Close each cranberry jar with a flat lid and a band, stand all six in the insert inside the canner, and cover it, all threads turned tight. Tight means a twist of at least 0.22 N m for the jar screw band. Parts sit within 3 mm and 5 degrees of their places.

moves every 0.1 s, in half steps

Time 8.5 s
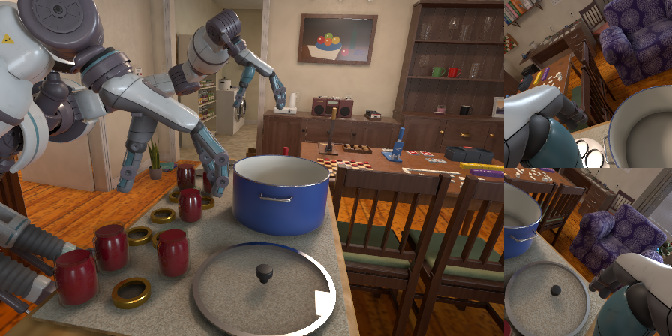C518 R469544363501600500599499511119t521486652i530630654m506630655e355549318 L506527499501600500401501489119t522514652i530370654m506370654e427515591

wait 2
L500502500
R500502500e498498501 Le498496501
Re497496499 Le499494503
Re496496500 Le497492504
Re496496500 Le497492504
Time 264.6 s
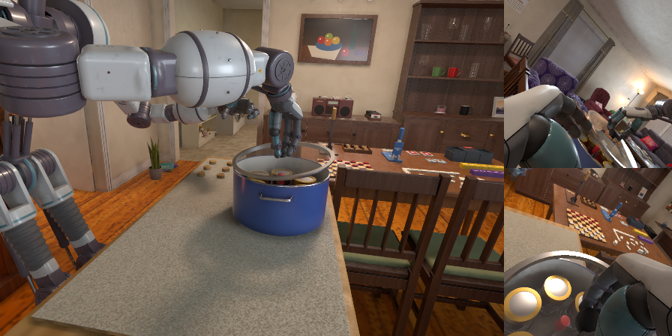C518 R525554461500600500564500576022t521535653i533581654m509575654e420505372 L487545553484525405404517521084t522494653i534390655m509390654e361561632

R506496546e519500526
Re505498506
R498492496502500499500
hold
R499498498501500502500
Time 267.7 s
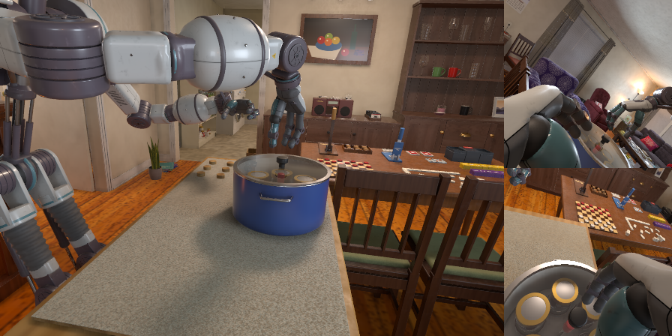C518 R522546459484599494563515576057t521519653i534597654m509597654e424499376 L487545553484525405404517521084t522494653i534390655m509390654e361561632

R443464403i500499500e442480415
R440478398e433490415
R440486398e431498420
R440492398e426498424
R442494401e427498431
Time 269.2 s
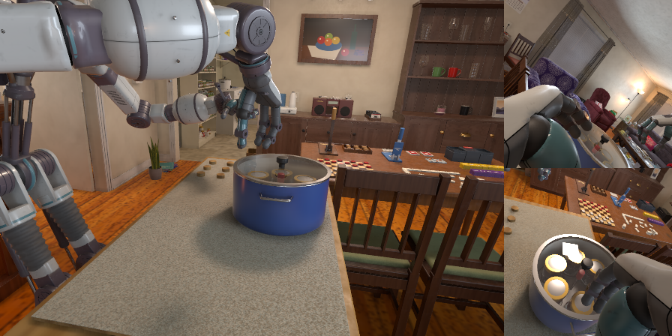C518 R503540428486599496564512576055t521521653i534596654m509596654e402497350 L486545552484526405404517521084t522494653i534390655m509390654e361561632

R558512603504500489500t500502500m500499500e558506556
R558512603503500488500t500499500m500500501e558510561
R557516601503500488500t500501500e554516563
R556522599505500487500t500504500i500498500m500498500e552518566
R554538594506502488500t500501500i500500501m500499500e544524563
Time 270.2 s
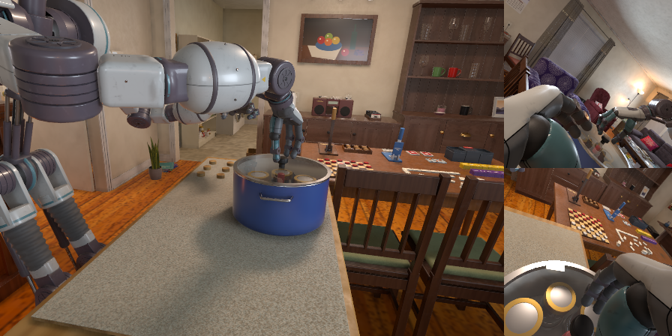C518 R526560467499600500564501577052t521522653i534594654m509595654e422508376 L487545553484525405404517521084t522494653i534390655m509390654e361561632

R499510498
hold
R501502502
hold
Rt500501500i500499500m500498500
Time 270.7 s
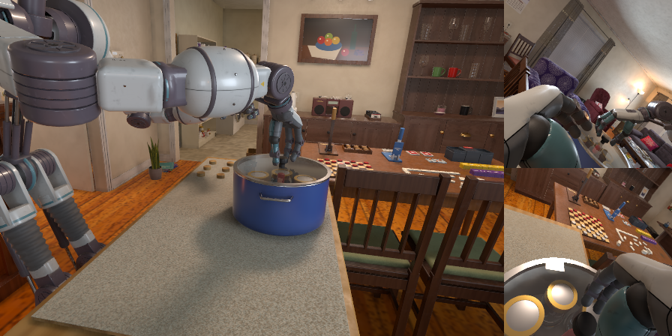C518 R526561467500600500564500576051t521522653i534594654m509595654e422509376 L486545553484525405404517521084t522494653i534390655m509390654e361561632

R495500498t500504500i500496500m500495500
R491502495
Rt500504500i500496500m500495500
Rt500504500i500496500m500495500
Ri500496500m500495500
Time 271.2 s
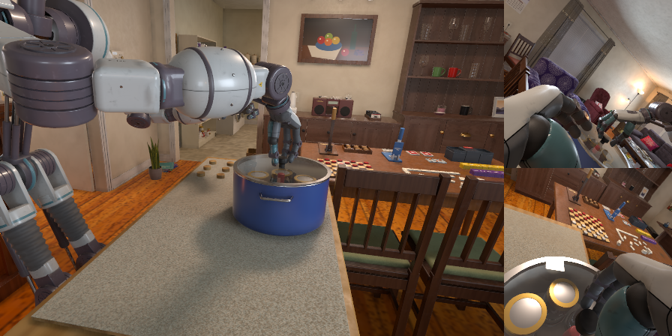C518 R525561466500600500564500576041t521527653i534589654m509588654e421509375 L486545553484525405404517521084t522494653i534390655m509390654e361561632

Rt500503500i500496500m500495500
Rt500504500i500496500m500495500
Rt500504500i500496500m501500500
Rt500504500i500496500m500501500
Rt500504500i500496500
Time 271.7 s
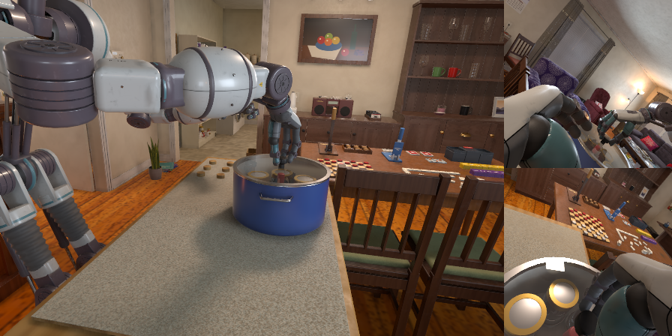C518 R525561466500600500564500576031t522532653i534583654m509585655e421509375 L486545553484525405404517521084t522494653i534390655m509390654e361561632

Rt500504500i500501500
Rt499500500i499500500m500499500
Rt500503499i500498499m500497499
Rt500506498i499495499m500496498
Rt501508498i500495499m500496498
Rt501506498m500497499
Rt501505499m500498500
hold
Ri499497499m500499500
hold
Rt500503500i500498500
R500502500t500500499i501500500m500499500
Rt500499500m500501500
Ri500501500
Rt500499500i500502500m500502500
Rt500499500m500502500
Rt500495500i500505500m500505500
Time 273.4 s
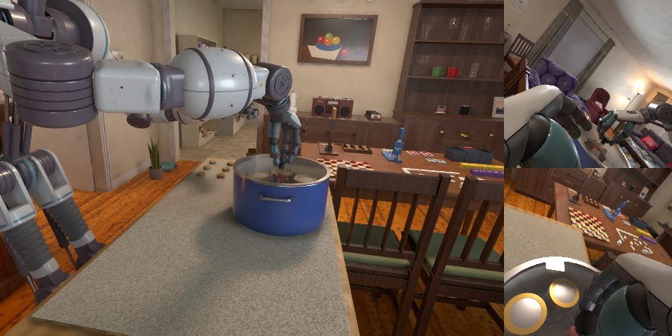C518 R525562466500600500564500576032t521532653i534585654m509585654e421510375 L486545553484525405404517521084t522494653i534390655m509390654e361561632

Rt500491500i499508500m500509500
R500492500t500488500i499511500m500511500
R500478500t500490500i500510500m500510500e503482496
R500458500
R499442498i500503500
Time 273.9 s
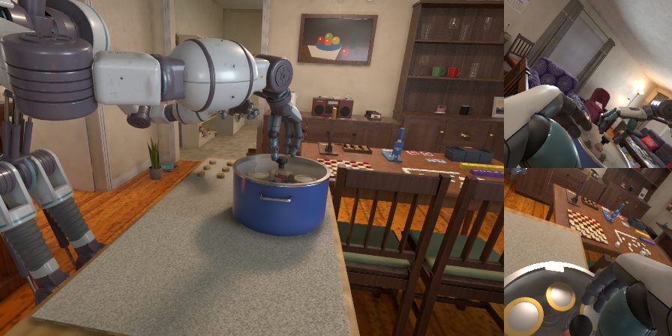C518 R525556466500600500564500576058t521519653i534598654m509598654e422506375 L487545553484525405404517521084t522494653i534390655m509390654e361561632

R487434482
R471432454
R457440423e455470433
R446460406e441478422
R440474398e431488420
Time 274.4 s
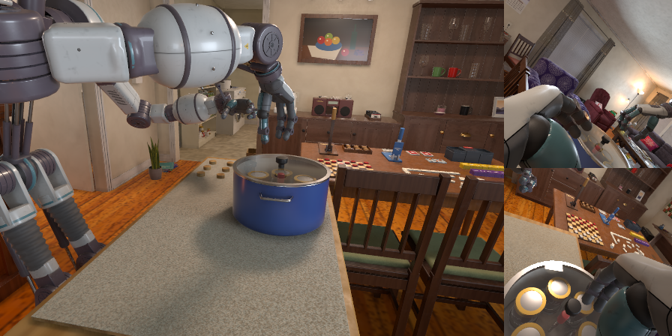C518 R515541450501600500565500576059t521518653i534598654m509598654e413499362 L486545553484525405404517521084t522494653i534390655m509390654e361561631

R440484398e426494424
R441484400e423490428
R441486400
R444488407
R454488422
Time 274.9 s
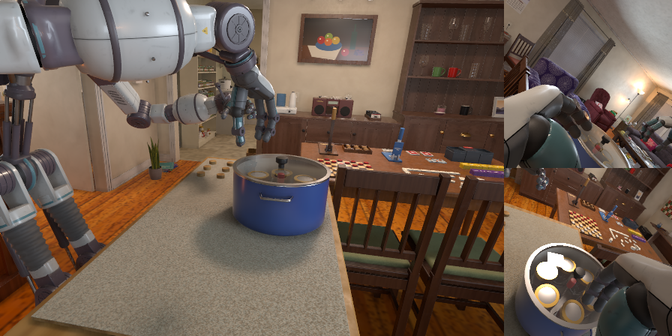C518 R500537424501600500564499576059t521518653i534598654m509598654e393498343 L486545553484525405404517521084t522494653i534390655m509390654e361561631

R470494448
R487498477
hold
hold
hold
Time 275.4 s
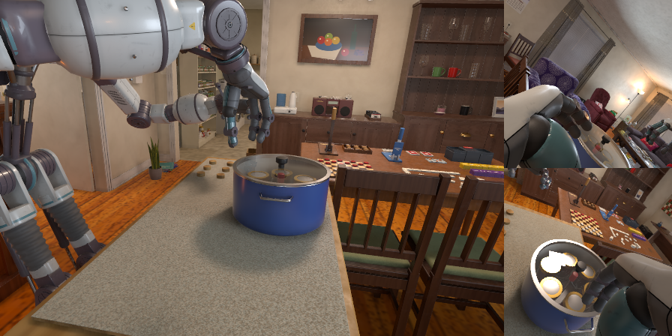C518 R497536420500600500564500577059t521518653i534598654m509598654e388497340 L487545553484525405404517521084t522494653i534390655m509390654e361561632

hold
R499500498
hold
hold
hold
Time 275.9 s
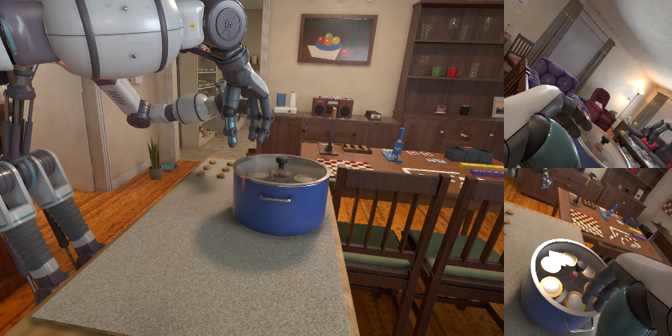C518 R497536420500600500564500576059t521518653i534598654m509598654e388497340 L486545553484525405404517521084t522494653i534390655m509390654e361561631

hold
hold
hold
hold
hold
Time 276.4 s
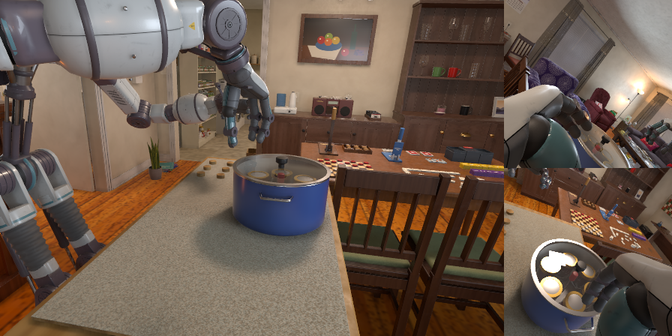C518 R497536420500600500564500576059t521518653i534598654m509598654e388497340 L486545553484525405404517521084t522494653i534390655m509390654e361561631

done
